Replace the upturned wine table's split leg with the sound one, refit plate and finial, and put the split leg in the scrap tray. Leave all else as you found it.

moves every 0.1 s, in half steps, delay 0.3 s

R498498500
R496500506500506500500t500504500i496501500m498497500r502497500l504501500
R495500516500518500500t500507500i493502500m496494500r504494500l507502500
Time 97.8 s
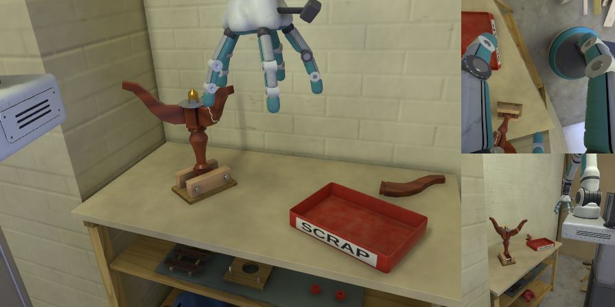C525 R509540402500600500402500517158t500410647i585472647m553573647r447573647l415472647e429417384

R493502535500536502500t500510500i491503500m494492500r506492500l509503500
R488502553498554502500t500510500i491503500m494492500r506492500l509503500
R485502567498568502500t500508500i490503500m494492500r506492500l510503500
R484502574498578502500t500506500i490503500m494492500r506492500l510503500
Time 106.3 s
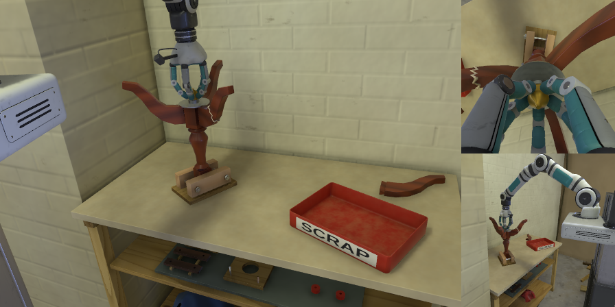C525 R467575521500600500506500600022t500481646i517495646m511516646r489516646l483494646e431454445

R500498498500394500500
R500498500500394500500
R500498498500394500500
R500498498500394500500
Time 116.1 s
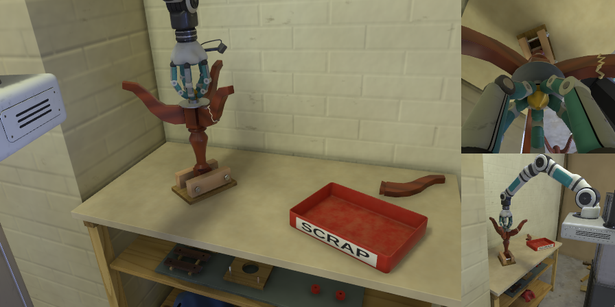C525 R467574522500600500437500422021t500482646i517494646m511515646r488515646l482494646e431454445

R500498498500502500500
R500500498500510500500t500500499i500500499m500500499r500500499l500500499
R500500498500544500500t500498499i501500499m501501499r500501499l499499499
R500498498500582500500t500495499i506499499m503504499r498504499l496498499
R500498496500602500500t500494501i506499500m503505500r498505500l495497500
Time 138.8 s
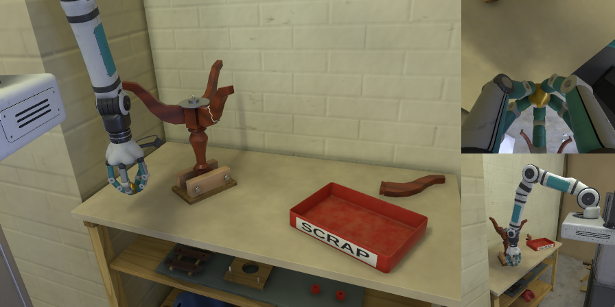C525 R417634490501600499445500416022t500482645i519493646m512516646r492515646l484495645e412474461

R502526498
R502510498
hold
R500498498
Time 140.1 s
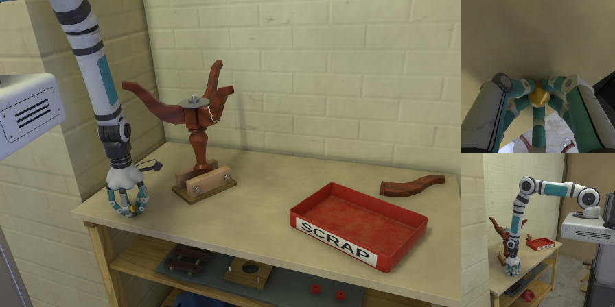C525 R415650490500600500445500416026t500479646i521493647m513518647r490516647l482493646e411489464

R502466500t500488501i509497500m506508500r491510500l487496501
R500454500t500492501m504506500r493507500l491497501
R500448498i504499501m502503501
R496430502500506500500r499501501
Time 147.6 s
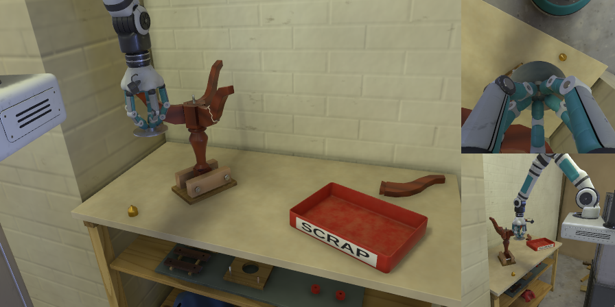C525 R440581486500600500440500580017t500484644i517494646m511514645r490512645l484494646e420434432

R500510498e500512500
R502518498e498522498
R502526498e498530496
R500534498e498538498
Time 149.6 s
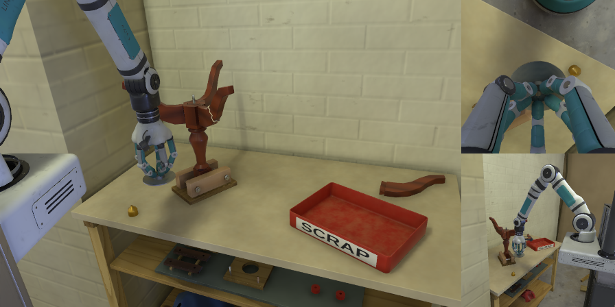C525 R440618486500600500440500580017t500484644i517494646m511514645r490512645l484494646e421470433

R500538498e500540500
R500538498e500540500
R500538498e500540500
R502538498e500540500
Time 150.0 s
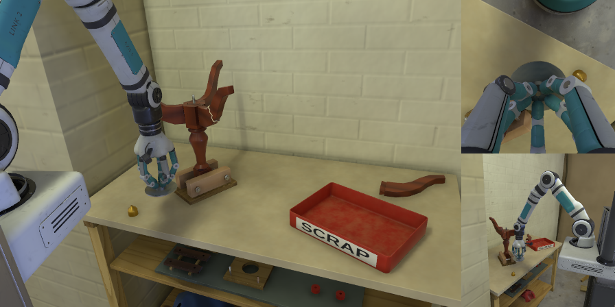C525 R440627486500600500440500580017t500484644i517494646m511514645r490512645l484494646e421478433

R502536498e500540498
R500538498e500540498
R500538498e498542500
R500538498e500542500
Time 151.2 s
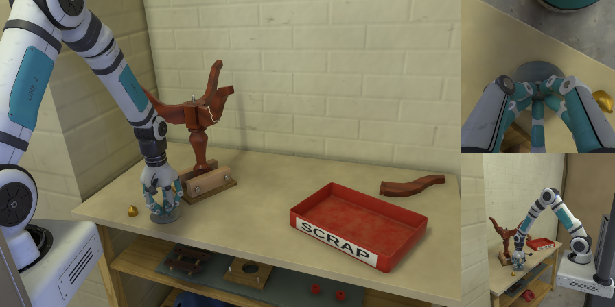C525 R440648486500600501440500580017t500484644i517494646m511514645r490512645l484494645e420502431

R500512494t500512493i479507486m487483487r512484486l520508486
R500512494500502500500t500499498i493503494m495495494r504495494l507503494
Rt500477502i517495501m510515501r489516501l483495501
R500512496500500500500t500468503i532490502m520528502r479529502l468490502
Rt500468503i536489503m522531503r477532503l464489503
R500498498i522493501m514519501r486520501l477493501
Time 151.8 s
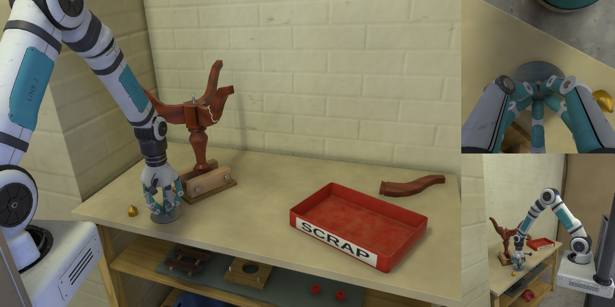C525 R441649486500600501440500580017t500484644i517494645m511514645r490512645l483494645e420503431

R500480496i513496500r495508500
R500460498500498500500i503499500m501502500l498500500
R504444500502494494500
R506434502501486488500i499501500
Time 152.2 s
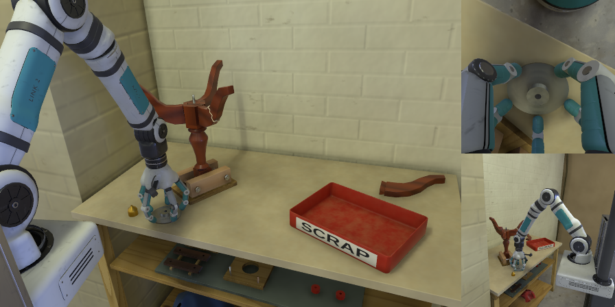C525 R440650486500600501440500580086t500449647i548484647m530541647r470541647l452484647e420503432

R512422505500468472500
R519416507501452458500m500499500
R523420510500444450500
R525428510496442446500
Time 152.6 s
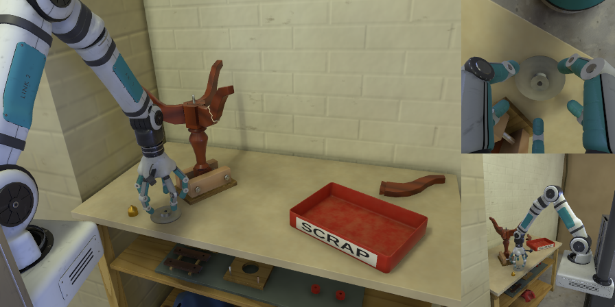C525 R441639486505600501436502577091t500447647i552483647m531543647r469543647l449484647e417497425

R525434510494444444500
R527436510492446444500
R527440510489448443500
R529442508489450441500
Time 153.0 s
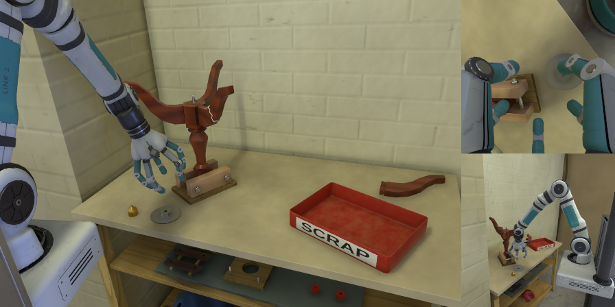C525 R447622488536593508417529547090t500447647i551484647m532543647r469543647l449484647e408490415

R529444508487454439500
R529444506487456437500
R529448506487460437500
R531448506489462437500
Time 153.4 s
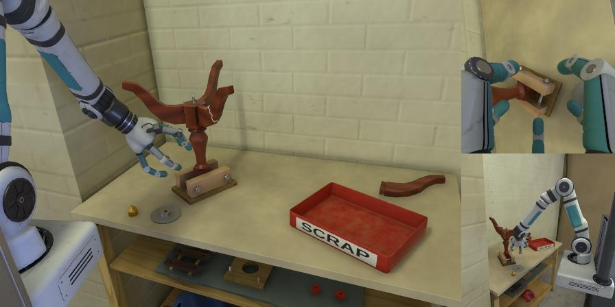C525 R453609491566572522425565512090t500447647i551484647m532543647r469543647l449484647e403487410

R531450506489464435500
R530452504489468435500
R530458502491474441500
R526464502492480448500
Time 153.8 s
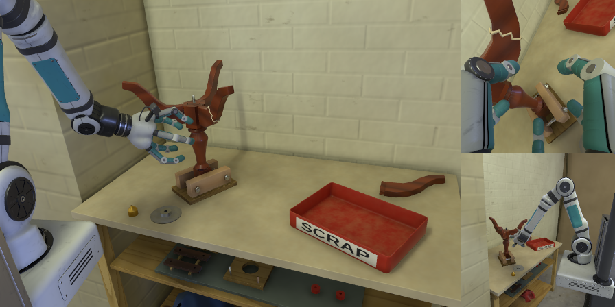C525 R459596494582540540462591486090t500447647i551484647m532543647r469543647l449484647e402488410

R518474501495486462500
R510486497498492478500
R506494496499496490500
hold
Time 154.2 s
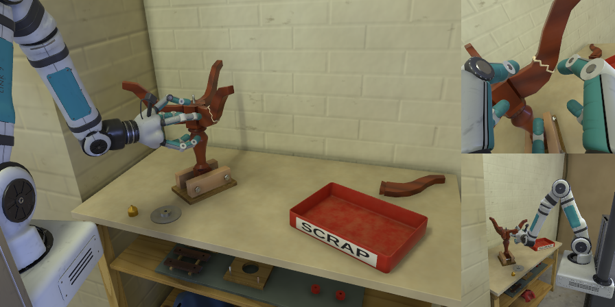C525 R465586495583508555507597476090t500447647i551484647m532543647r469543647l449484647e406490416

R502498498
hold
hold
hold
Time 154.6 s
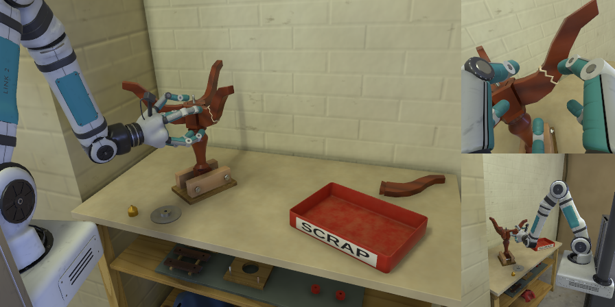C525 R466584496581500559518595475090t500447647i551484647m532543647r469543647l449484647e407491418

R504500498
hold
R504498496
R502498496
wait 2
Rt500520500i518494499m503505500r489515499l512504501
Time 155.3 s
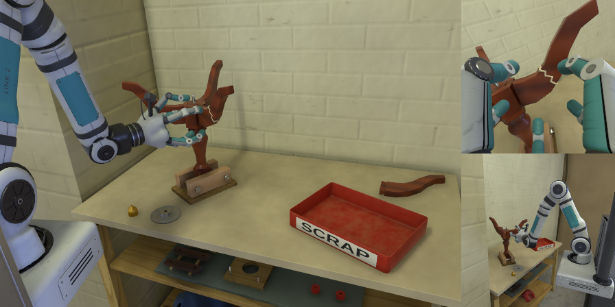C525 R466584495581500559518595475090t500447647i551484647m532543647r469543647l449484647e407491418

Rl507502503
Rt500520499i518493498r490514499l515505498
Ri518494496r494509500l518506495
Ri518494495r495506500l518506495
Ri518494494l517505493
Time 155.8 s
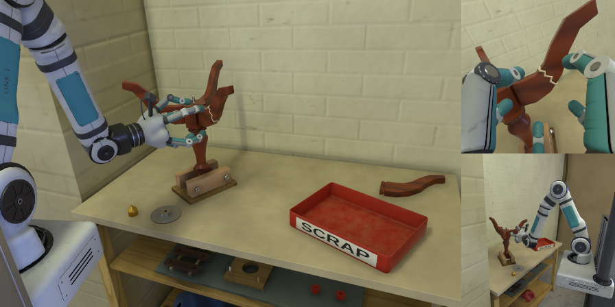C525 R466584495581500559518595475091t500462647i563480647m533546647r461553647l456486648e407491418

Ri517494493l516505492
Ri513496494l516505491
Ri510497496l515505490
Ri507498497l514505489
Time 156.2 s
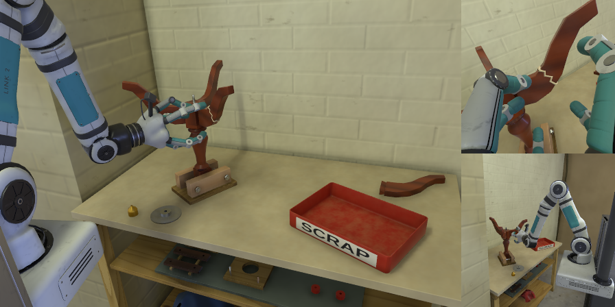C525 R466584495581500559518595475094t500471646i584473642m534547647r455562647l475492643e407491418

Ri506498498l513504488
Ri506498498l512504488
R502498500i506498497l511503487
R513496507i506498497l510503486
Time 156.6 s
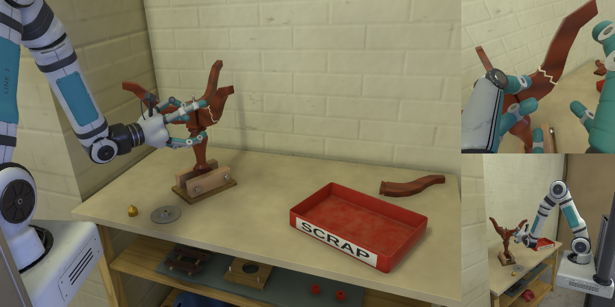C525 R466584495581500559518595475094t500472646i598468636m534547647r454563647l494498631e407491418

R523494514i506498496l509503486
R532492522i506498496l508503486
R534492523l507502486
R532494520l506502487
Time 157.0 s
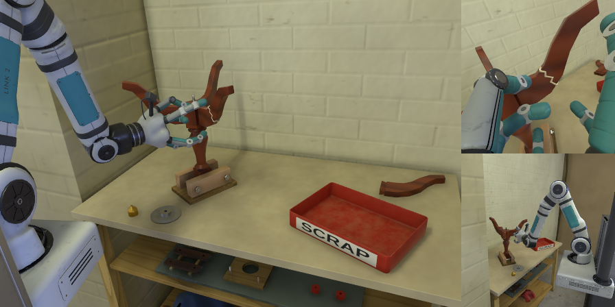C525 R467584496581500559518595475094t500472646i606466633m534547647r454563647l508502616e408491418

R525496516l505502490
R521496512l503501494
R517496511
R510498503
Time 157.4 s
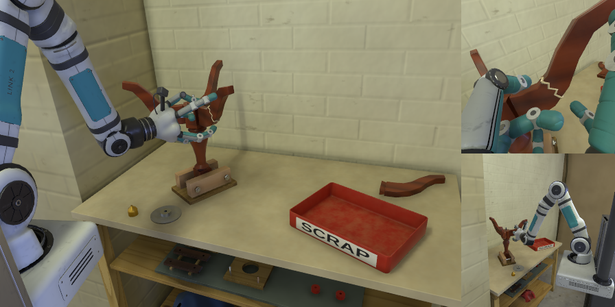C525 R474583501581500559518595475094t500471646i611464630m534547647r454563647l517505599e411492419

hold
hold
hold
hold
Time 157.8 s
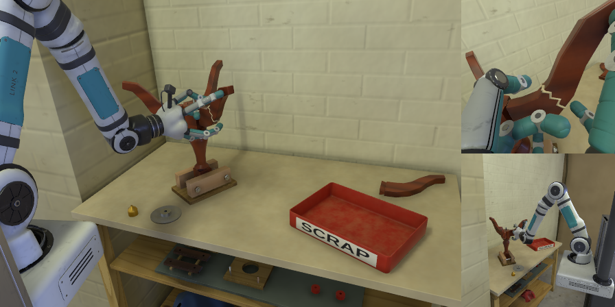C525 R477583504581500559518595475094t500471646i611464630m534547647r454563647l520506593e412493420

hold
R498498500
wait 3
Rt500512502m492489501r511485502
Rt500517498m495494503r512484502
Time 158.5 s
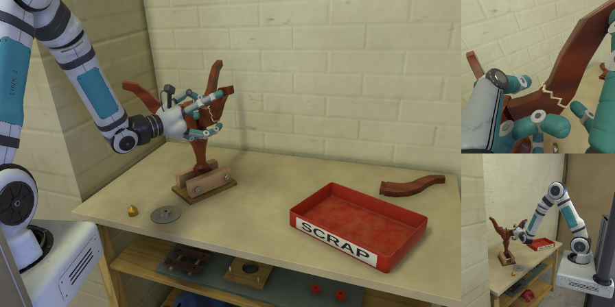C525 R477582504581500559518595475094t500471646i611464630m534547647r454563647l520506593e412493420

Rt500520494m495493503r512484501
Rt500524489m494492502r512484500
R502498496t500522489m493490501r511484499
Rt500520490m492489500
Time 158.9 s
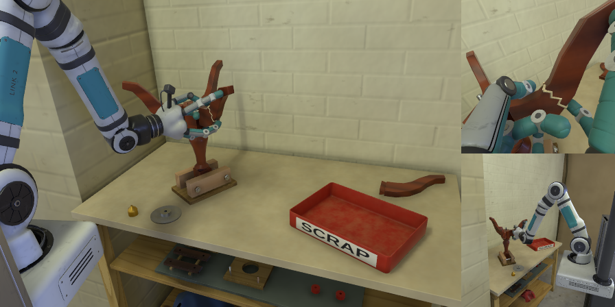C525 R477583504581500559518595475071t500485646i611464630m530541649r462552648l520506593e412493420

R502500496t500522488m492487498
Rt500522486
hold
Rm492486497
hold
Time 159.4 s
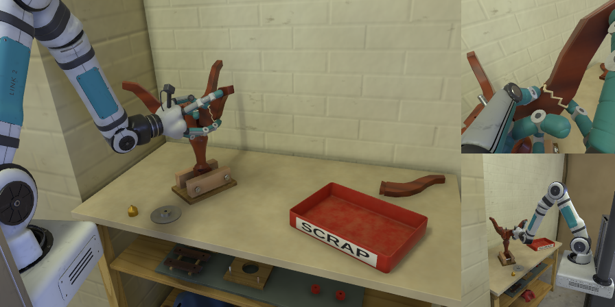C525 R477582504581500559518595475064t500492646i611464630m527539651r463553649l520506593e412493420

hold
R502494498t500515491r508488500
R500486500
R500472500m494488498
R500462500502500500500r507485500
R500456498m493487498
R500452498r506487500
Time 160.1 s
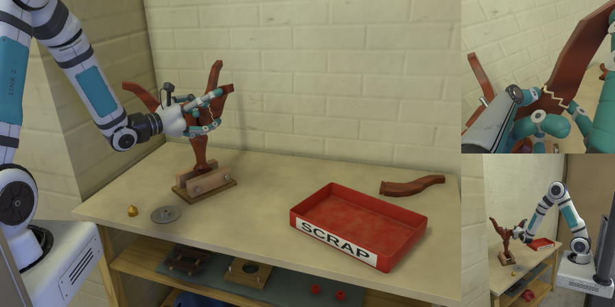C525 R477581504581500558518595475065t500493646i611464630m527540651r463555649l520506593e412493419

R500450498
R500452498
R500456498
R500464498
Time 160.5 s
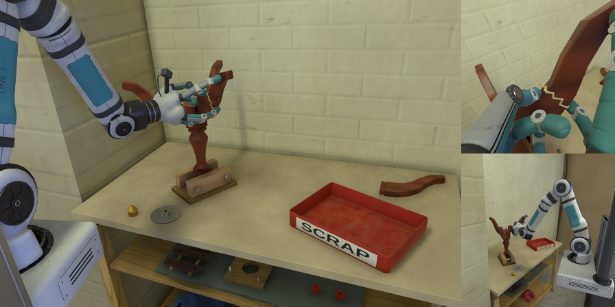C525 R477571504581500558518595475065t500494645i611464630m527541652r463555649l520506593e410489412

R502480498
R502494498
R502498498
hold
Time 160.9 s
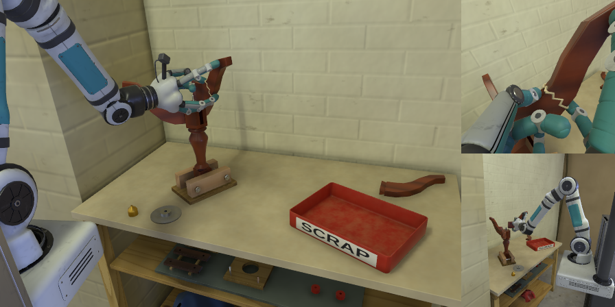C525 R477563504581500559518595475065t500494645i611464630m527542652r463555649l520506593e407486405

R502494496
R503482492505504508500
R509472485513508517500
R516480475527516536500
R523500466538524553500
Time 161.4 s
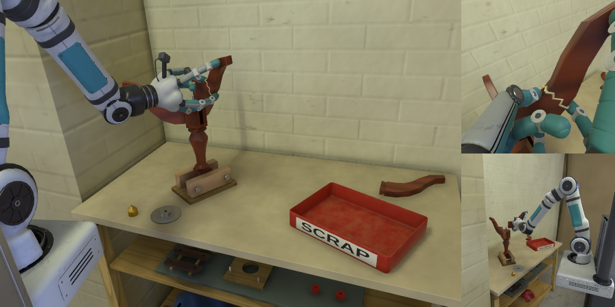C525 R477563505581500559518595475065t500494645i611464630m527542652r462555649l520506593e407486404

R525520464547532560500
R523534466549536560500
R524542468549540560500
R522548468549542558500
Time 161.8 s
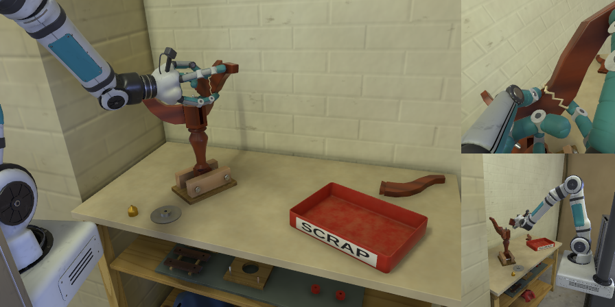C525 R480560500586511550492599493065t500494645i611464630m527542652r462555649l520506593e405484397

R522552468549546556500
R522556468546548555500
R522558468546552551500
R521560466546556549500
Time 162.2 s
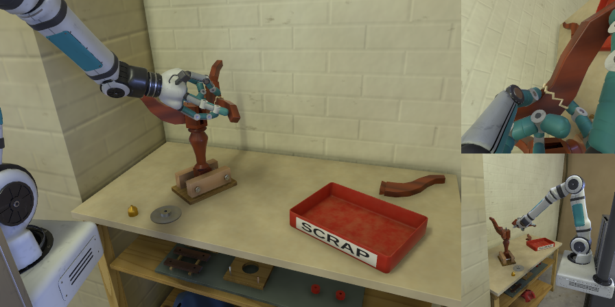C525 R485570492588535533454581536065t500494645i611464630m527542652r462555649l520506593e406483397

R521562466544558547500
R521562466544560545500
R521562466542564545500
R521564466540566543500
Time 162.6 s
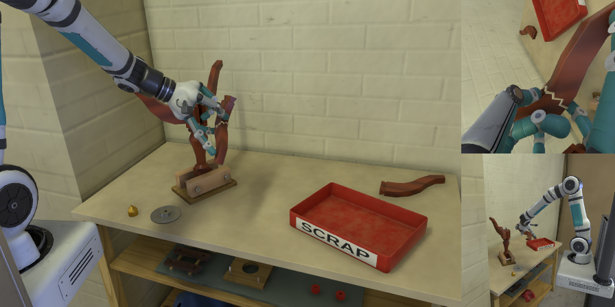C525 R489584485579559517452542578065t500494645i611464630m527542652r462555649l520506593e409485400

R521566466537570541500
R521568466535572539500
R521568466533574538500
R521570466531576536500
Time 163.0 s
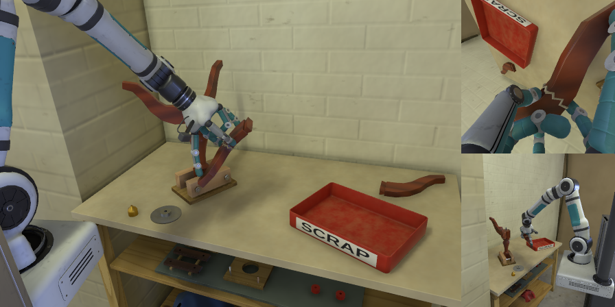C525 R493598478562579505488502599065t500494645i611464630m527542652r463555649l520506593e415487405

R519570466529578534500
R519572466525578534500
R519576466521580534500
R517582467519578535500
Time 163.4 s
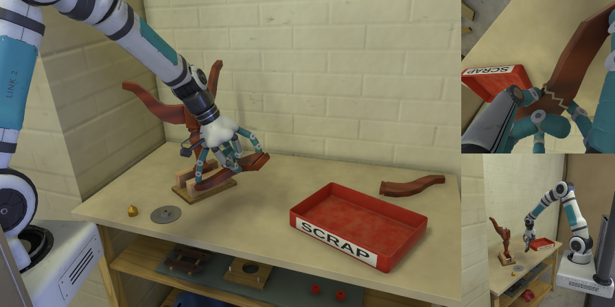C525 R497614471538592499545483588065t500494645i611464630m527542652r462555649l520506593e425491410

R514584473514566529500
R511580481510550521500
R503568490505526510500
R500552496502508502500
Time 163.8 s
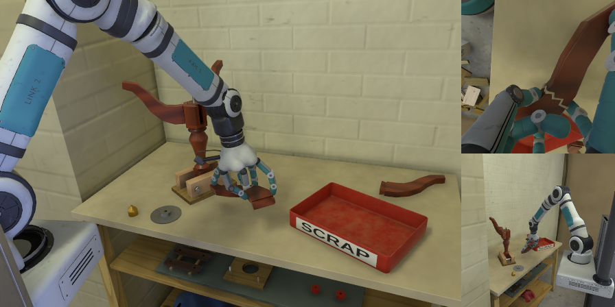C525 R501631465512599499589489544065t500494645i611464630m527542652r462555649l520506593e439499414

R498536498
R498524498
R498512498
hold
